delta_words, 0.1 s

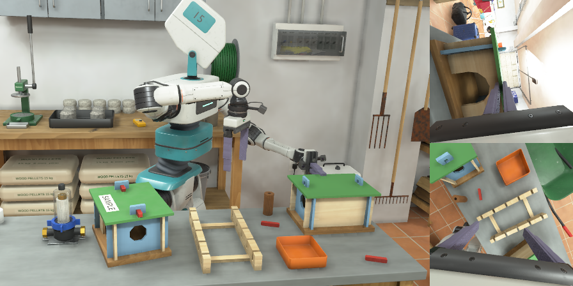R 89 508 1520, 0 100 0, -43 0 -90, 126. L 462 638 1766, 17 0 -99, 0 -100 0, 9. Base. Camera 1592, 1 28 96, 100 -4 0

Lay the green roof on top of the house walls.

R right 1 down 49 near 9 cw 2 close 34 L left 4 up 2 away 24 tipaway 0 open 27
